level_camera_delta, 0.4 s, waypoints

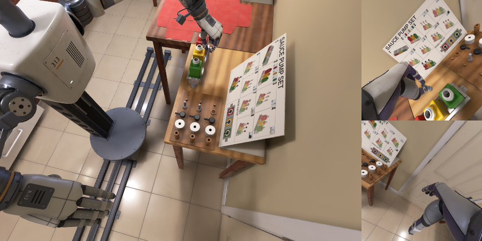R -229 432 14, 0 100 0, 97 0 -23, 96, tips 15 -12 123, 21 106 124, 4 106 125, -13 107 122, -28 104 102. L 103 596 594, 0 100 -1, -88 1 47, 0, tips 15 -36 124, 16 -57 126, 6 -44 66, -10 -42 59, -22 -40 54. Base. Camera 1626, -3 92 40, 100 3 0

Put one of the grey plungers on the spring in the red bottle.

R500500500500500500500t500500500 L490479597500500501501t501498499i501503499m500500502r500501502l501500501 B500500500
